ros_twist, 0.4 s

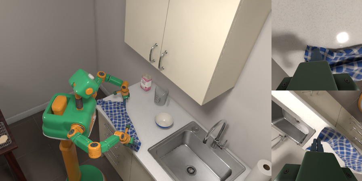R 453 -65 136, 48 35 -81, -87 31 -38, 1. L 290 398 14, 1 0 -100, 42 -91 1, 0. Camera 493 -1044 1597, -6 72 -69, 99 14 7

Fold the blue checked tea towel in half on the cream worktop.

right_twist: {linear: {x: 0.003, y: 0.001, z: -0.001}, angular: {x: 0.00, y: 0.00, z: 0.00}}
right_gripper: {position: 0.000}
left_twist: {linear: {x: 0.037, y: -0.027, z: 0.032}, angular: {x: -0.01, y: -0.01, z: -0.33}}
left_gripper: {position: 0.000}
